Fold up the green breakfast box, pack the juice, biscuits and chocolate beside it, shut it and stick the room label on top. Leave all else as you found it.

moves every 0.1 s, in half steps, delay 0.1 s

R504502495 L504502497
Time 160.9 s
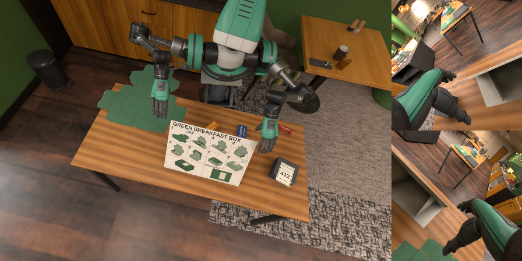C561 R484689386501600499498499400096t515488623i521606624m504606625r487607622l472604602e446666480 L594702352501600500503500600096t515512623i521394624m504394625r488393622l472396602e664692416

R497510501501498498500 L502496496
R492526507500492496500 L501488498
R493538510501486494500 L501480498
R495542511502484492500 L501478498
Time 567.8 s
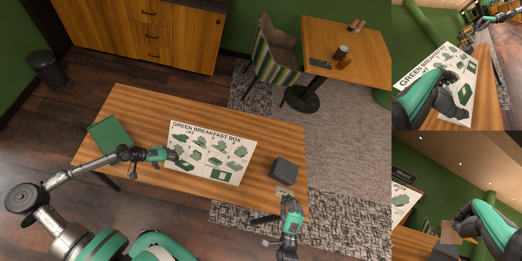C561 R618713286509539592523409536000t515544623i520552626m505557624r488557620l473552610e591725153 L489724326536593496410534473081t515501625i521406626m504406625r488405622l473406607e380679277

R472496460i499481492r500499500
R491500487
Rt507517492i499482492m500496498
Rt505513495i497485493m500497499
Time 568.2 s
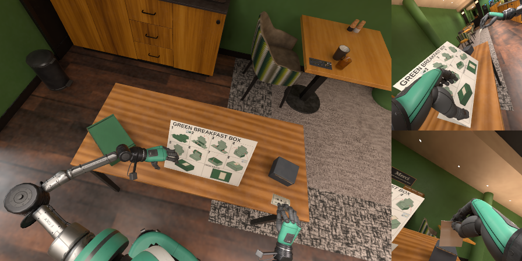C561 R613712279510537592522409534000t516544623i523552626m505557624r488556620l473552610e583731146 L489723325536593496410534473081t515501625i521406626m504406625r488405622l473406607e380679277

hold
R501498498t506513495 B499502500
Rt503515494i493486493 B498505499
B497508497
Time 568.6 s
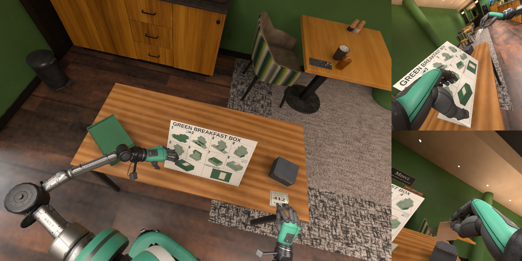C561 R613712278510537592523409534000t518542624i527549625m505558625r488556620l473552610e583730146 L489724326536593496410533473081t515501625i521406626m504406625r488405622l473406607e380679277

B496511496
B494514496
B493518495
Ri492486493m500495497 B492521494
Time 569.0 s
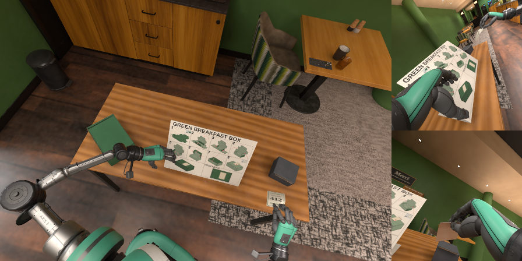C561 R608712278511537592523409534000t518542624i527549625m505558625r488556620l473552610e577730145 L485724326536593495409533474081t515501625i521406626m504406625r488405622l473406607e376679278

B491524493
B490526493
Rt505515494i495486493 B489529492
B487532491
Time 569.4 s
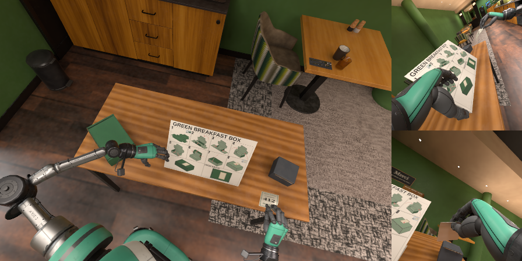C561 R600712277513537592524409533000t517542624i524550625m504558624r488556620l473552610e566730145 L477724328536593495409534475081t515501625i521406626m504406625r488405622l473406607e367679283

Ri497487494m500495498 B486535490
Rt509515494i502489496 B485538489
Rt509516494m500498500 B485540488
B484542488
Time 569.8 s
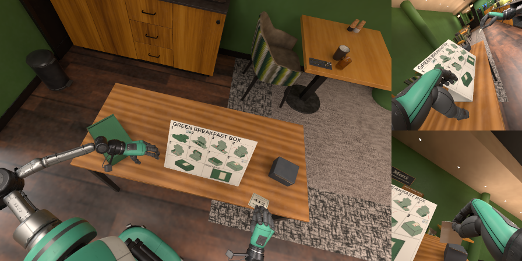C561 R584712276516537592525409532000t515542623i519552626m504556623r488556620l473552610e548730146 L464724331536593493408534479081t515501625i521406626m504406625r488405622l473406607e354679289

Rt507515494i500486494 B483544487
B482546487
Rt505514494i499485493 B482547486
B482549486
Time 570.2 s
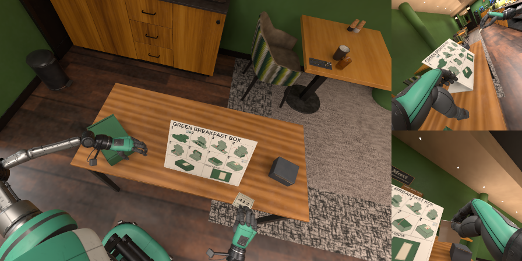C561 R567712276520537591526409531000t517543624i522552626m504557624r488556620l473552610e526730147 L449724336535593492407534482081t515501625i521406626m504406625r488405622l473406607e337679297

Ri497484493 B481551485
B480552485
B480552485
Rt508515494i503488495 B480553485
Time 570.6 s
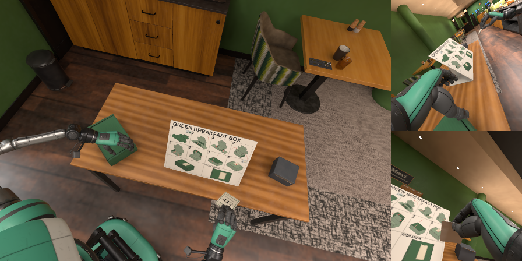C561 R548712276524537590527409530000t514542623i517551625m504556624r488556620l473552610e501730149 L432724341535593490407534486081t515501625i521406626m504406625r488405622l473406607e319679308

B479554485
B479554484
Rt505515494i499486494 B479554484
B479554484
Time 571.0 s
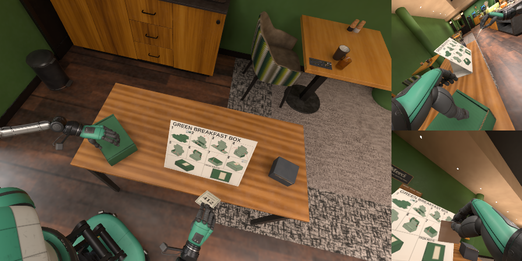C561 R529712278527537589528409529000t517542623i521552626m504556624r488556620l473552610e475730153 L416724347535593489406534490081t515501625i521406626m504406625r488405622l473406607e300679320

B479554485
B480554485
B480553485
B480552485
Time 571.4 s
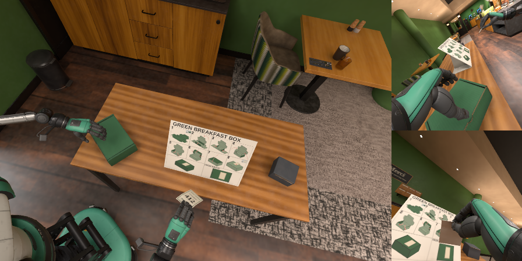C561 R508712280532537588530409527000t515542623i518552626m504556624r488556620l473552610e448730158 L399723355534593487406534495081t515501625i521406626m504406625r488405622l473406607e282679333

B481551485
B481550485
B481548486
B482547487
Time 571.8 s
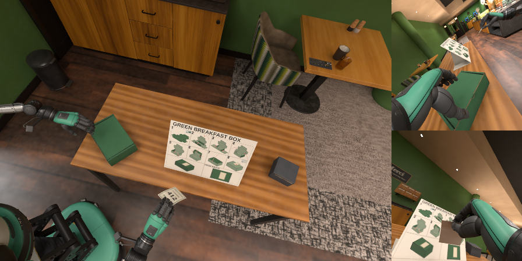C561 R487712283536537586531409526000t515542623i518552626m504556624r488556620l473552610e423730164 L381724364533593486406534499081t515501625i521406626m504406625r488405622l473406607e265679346

Rt505514495m500499499 B483545487
B484543487
B484541488
B485539489
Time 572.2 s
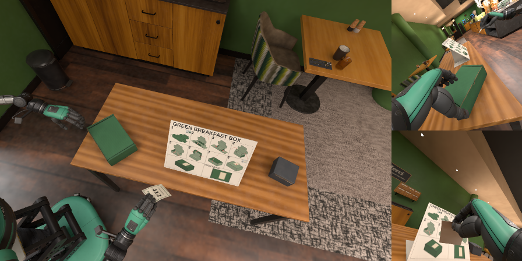C561 R472712286539537584532409525000t515542623i518552626m504556624r488556620l473552610e401730170 L369724370533593484406534503081t515501625i521406626m504406625r488405622l473406607e250679358

B486536490
B487533490
B488531491
B489528492
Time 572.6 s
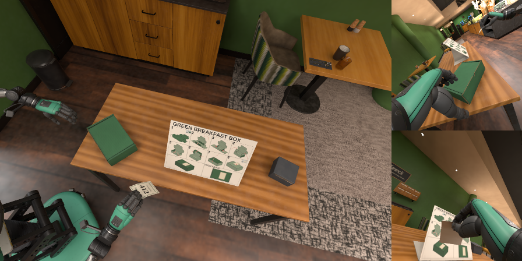C561 R456712290542537583533409524000t515543624i518552626m504556624r488556620l473552610e384730175 L357724377532593483406534506081t515501625i521406626m504406625r488405622l473406607e239679369

B490525493
B491522494
B493519494
B494516495
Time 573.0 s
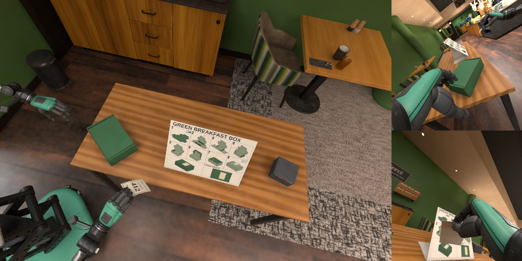C561 R447712292544537582533409523000t515543624i518552626m504556624r488556620l473552610e371730180 L349724382532593483406534508081t515501625i521406626m504406625r488405622l473406607e231679376

B495513496
Rt504513495i502484493m500499500 B496510498
B497506498
hold
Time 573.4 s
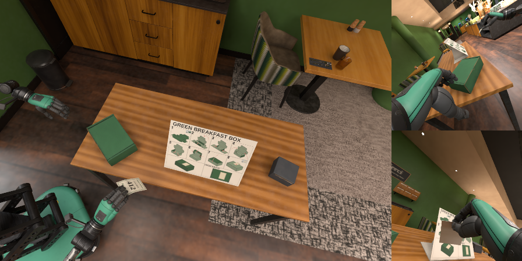C561 R443712294545537582534409523000t514542624i518552626m504556624r488556620l473552610e365730182 L346724384532593482406534509081t515501625i521406626m504406625r488405622l473406607e227679380

hold
hold
hold
hold
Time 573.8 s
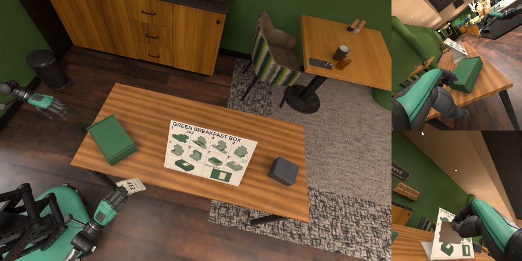C561 R443712293545537582534409523000t514542624i518552626m504557624r488556620l473552610e364730182 L346724384532593482406534509081t515501625i521406626m504406625r488405622l473406607e227679381

hold
hold
hold
R480504537t504512496i501486494 L528500507502504501500t500498500i500503500m500504500r500503500l500504502
R459508576t503509497i502488495m500499500r499501501 L554500517505506503500t500497500i500504500m500505500r500504500l500505502e560644528
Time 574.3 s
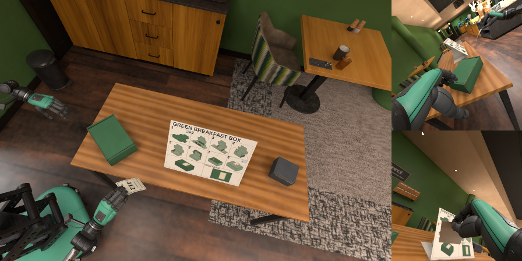C561 R443712293545537582534409523000t514542624i518552626m504557624r488556620l473552610e364730182 L346724384532593482406534509081t515501625i521406626m504406625r488405622l473406607e227679381

R453508595i502489495m499500500 L565506527505506503500m500505500
R453506595t502507498i501491497 L570502520507508503500t500497500i500504500m500505500r500504500l500505501
R453506589t501506498i499493498r500499500 L569502513507508503500t500497500i500504500m500505500r499504500
R452506586500498500500m501500500 L569498513507508503500i500504500m500505500r499504500l499503500
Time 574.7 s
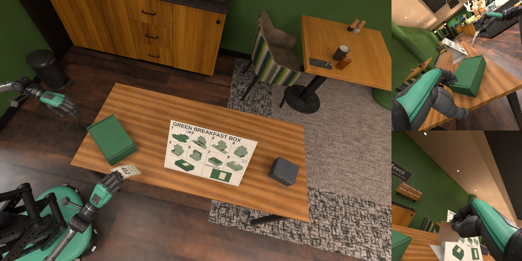C561 R435714309545537581534409523000t516542624i522551625m504558625r487557621l473552610e353753209 L357724388529594483406531515073t515498625i521409626m504411625r488409622l473411609e243706386

R452508588t501506498i499494497 L568500515507508503500t500497500i500504500m500505500r500504500l499503499
R453510590 L567502517507506503500i500504500m500505500r500505500l500503500
R453508590t501504498i499496498 L566502516507508503500t500497500i500504500m500505500r500505500l500504500
R452508588t500502499i500496499 L566502514505508503500t500497500i500504500m500505500r500505500l500505500
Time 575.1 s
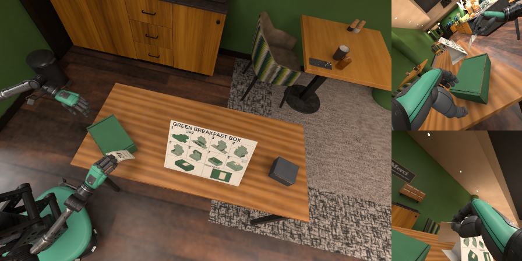C561 R423716331544537582534409523000t515542624i521551626m504558625r487556621l473552610e343758230 L374725391524596487406527523063t515494625i521415626m504418625r487415622l473417609e263712387

R452508588e473496562 L566502514506508501500i500505500m500505500r500505500
R453508589e481492553 L568502515508508502500t500497500i500505500m500505500r500505500l500504500
R453508589e483490554 L568500515507508503500t500497500i500505500m500505500r500505500l500505500
R454506582500498500500e480488550 L562500514505506503500t500497500i500505500m500505500r500506500l500505500
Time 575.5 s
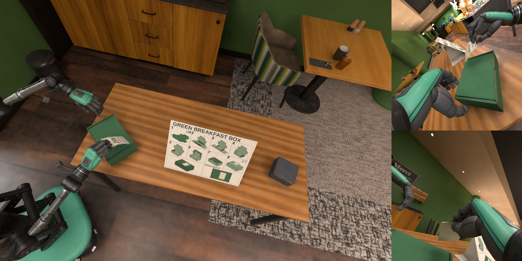C561 R413718350544537582534409523000t515541624i522551626m504558625r487556621l473552610e336757245 L389725394521597490408523531054t515491625i521421626m504424625r487421622l473422609e282711386

R471504551 L538500509504504500500t500496500i500506500m500505500r500506500l500505500
Lt500495500i500506500m500505500r500506500l500505500
R498500499 L500500500t500495500i500506500m500505500r500506500l500505500
Lt500494500i500506500m500505500r500506500l500505500
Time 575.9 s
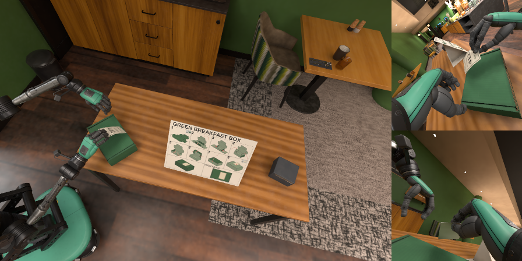C561 R407719362544537582534409524000t515541624i522551626m504558625r487556621l473552610e333755253 L398726397519598492409521535043t515487625i521428626m504431625r487428622l473429609e292708384

Lt500494500i500506500m500505500r500506500l500505500
Lt500493500i500506500m500505500r500506500l500505500
Lt500493500i500506500m500505500r500506500l500505500
Lt500493500i500506500m500505500r500506500l500505500
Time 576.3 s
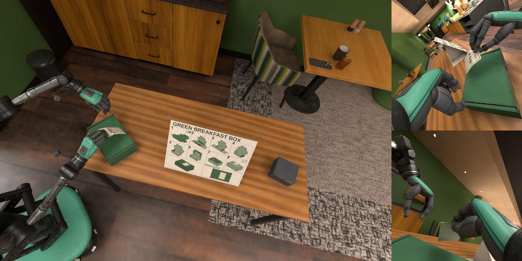C561 R407719362544537582534409524000t515541624i522551626m504558625r487556621l473552610e333755253 L398726397519598493409521535029t515480625i521435626m504437625r487436622l473435609e292708384

Lt500493500i500507500m500505500r500506500l500505500
Lt500493500i500507500m500505500r500506499l500505500
Lt500493500i500507500m500505500r500506499l500505500
Lt500493499i500506499m500505499r500505500l500505500
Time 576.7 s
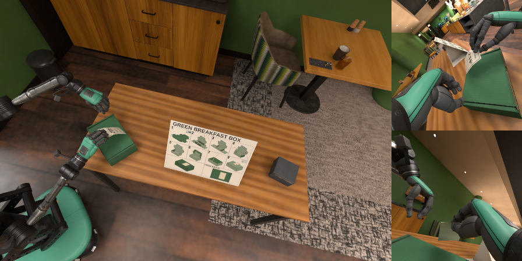C561 R407719362544537582534409524000t515541624i522551626m504558625r487556621l473552610e333755253 L398726397520598493409521535013t515471625i521443626m504443626r487444622l473441609e292708384

Lt500493499m500505499l500504500
R500512500t501504499 L504502491t500494500m500503500r500502500
R498528504 L512506479t500495500
R496538505e502504486 L517510473t500495500
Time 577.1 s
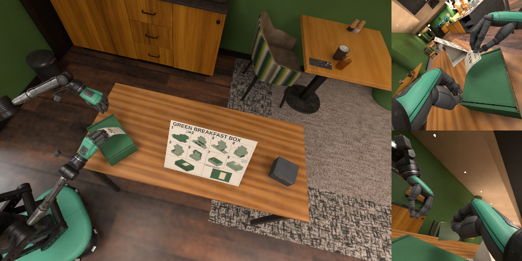C561 R407720362544537582533409524000t515541624i522551626m504558625r487556621l473552610e333756252 L398726396520598493409521535000t515463624i521449625m504449625r487449622l473446609e292708384

R496538503e502504486 L517508473t500498499
R496534500e497504488 L517508473t500494498i500503499m500502499
R492532498499500502500e494504488 L517510473t501490497i499506498m500503499
R491528496e493504488 L519510474t501490497i499506498m500503499
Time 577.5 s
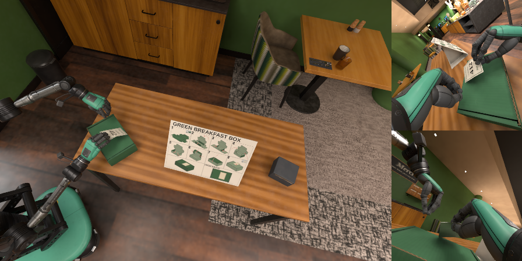C561 R406728363544537582534409523000t515541624i522551626m504558625r487556621l473552610e333756249 L402728390519598493409521535000t515460624i521449625m504450625r487449622l473447609e294710382

R492524494498500504500e492502489 L519508474t500497499i500503499m500501500
R492522494496500505500e491502491 L517508473
R492522494496500505500e491502491 L516510472
R495516496e494502493 L511506481
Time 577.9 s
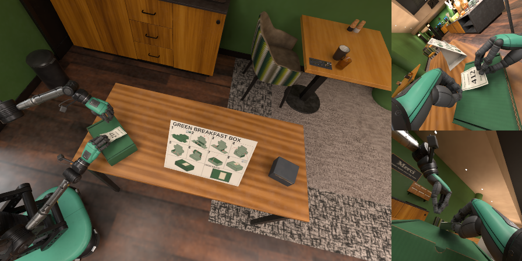C561 R404734362543540581536410525000t515541624i522551626m504558625r487556621l473552610e332757247 L406730385519598493409521535000t515459624i521449625m504451625r487449622l473447609e297711381

R498504499499500502500e499500497 L506502492
R500500500
hold
hold
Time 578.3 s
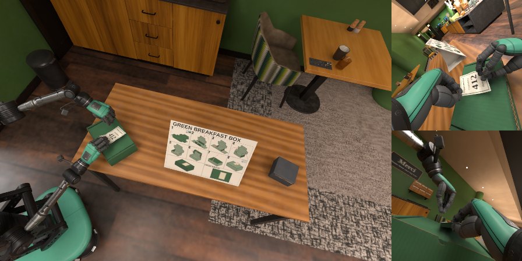C561 R404736361542541581537411526000t515541624i522551626m504558625r487556621l473552610e331757246 L407731382520598493409521535000t515459624i521449625m504451625r487449622l473447609e298711380

hold
Re509502495
Re515502492
Re516502490
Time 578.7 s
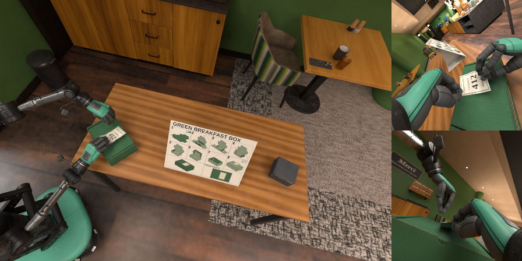C561 R404736361542541581537411526000t515541624i522551626m504558625r487556621l473552610e332757246 L407731382520598493409521535000t515459624i521449625m504451625r487449622l473447609e298711380

Re516500490
Re519502487
Re524502487
Re530502483
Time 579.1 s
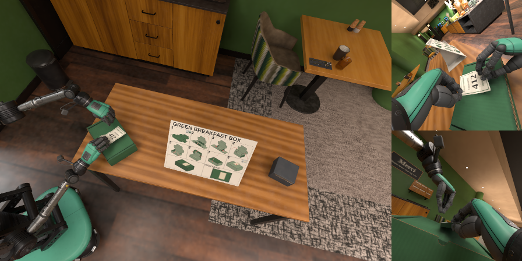C561 R404736361542541581537411526000t515541624i522551626m504558625r487556621l473552610e335758244 L407731382520598493409521535000t515459624i521449625m504451625r487449622l473447609e298711380

Re538498480
Re550496475
Re565492471
Re575486469 L501500498
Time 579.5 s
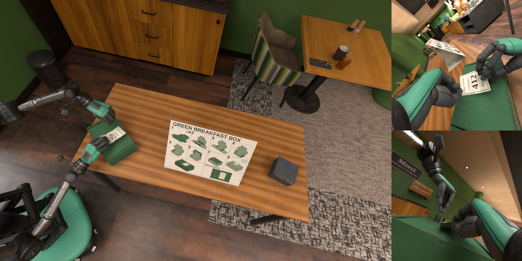C561 R404736361542541581537411526000t515541624i522551626m504558625r487556621l473552610e344757239 L407731382520598493409521535000t515459624i521449625m504451625r487449622l473447609e298711380

R499500497502504501500e552486478 L510504487
R498500495502508501500e522494491 L522508473
R496500494500508500500e504500495 L525512466
R496500494500510500500e501500498 L528512465
